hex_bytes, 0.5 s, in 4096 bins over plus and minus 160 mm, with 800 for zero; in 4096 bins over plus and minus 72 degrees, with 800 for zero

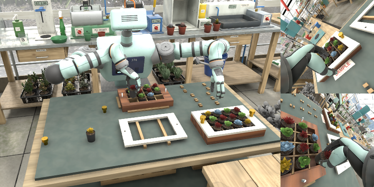R -37 586 1088, 0 100 -1, 84 0 -55, 32, tips 13 16 105, 18 60 105, 4 61 105. L 341 568 1007, 0 100 0, -20 0 98, 50, tips 13 -8 105, 18 -71 106, 4 -70 106. Base. Camera 699, 0 49 87, 100 0 0

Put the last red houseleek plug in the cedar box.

80D7F7894800800800CB38008008008008008008008008008047FD80080080080062C800800800800800800800800800800800800
